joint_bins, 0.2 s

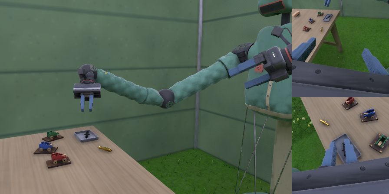R joints 59 11 -27 62 -105 84 -54, 1030 -32 113, 13 77 -62, 99 -16 0, 20. L joints 19 36 21 132 86 -92 141, 608 361 255, 54 -71 -46, -84 -40 -37, 110. Torso joints 574. Camera 1100 935 322, -31 -93 -17, -95 32 0

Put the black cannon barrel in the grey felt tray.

done
